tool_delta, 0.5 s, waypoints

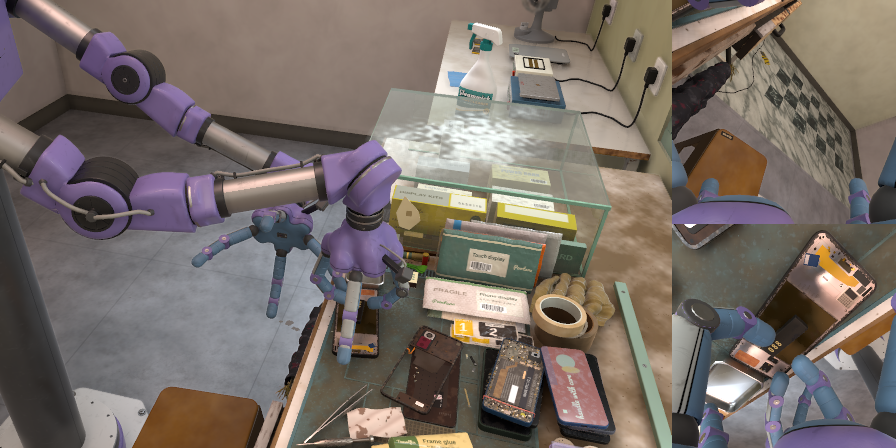R 70 693 776, 1 100 1, -98 1 20, 32, tips 0 -26 163, 141 0 162, 0 26 162, -141 0 162. L -98 694 838, -16 26 -95, 1 -96 -27, 195, tips 0 137 159, 138 0 162, 0 -138 162, -138 0 162. Camera 725, 2 56 83, 100 -4 0

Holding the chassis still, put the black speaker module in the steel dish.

R500501508500500498501t500500500i505500495m500500500r495500495 L501492503504500498500t500500500i500500500m500500500r500500500
